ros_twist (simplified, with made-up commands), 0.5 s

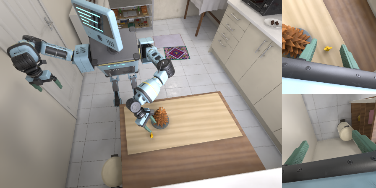R 392 -407 1152, 0 0 -100, 0 100 0, 110. L 659 171 945, 36 46 -81, 78 -63 -1, 58. Base. Camera 973 90 1769, -57 5 -82, 16 99 -5

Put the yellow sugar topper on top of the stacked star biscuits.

right_twist: {linear: {x: 0.000, y: 0.000, z: 0.000}, angular: {x: 0.00, y: 0.00, z: 0.00}}
right_gripper: {position: 0.110}
left_twist: {linear: {x: 0.021, y: -0.015, z: -0.124}, angular: {x: 0.14, y: -0.09, z: 0.61}}
left_gripper: {position: 0.058}
cmd_vel: {linear: {x: 0.000, y: 0.000}, angular: {z: 0.000}}
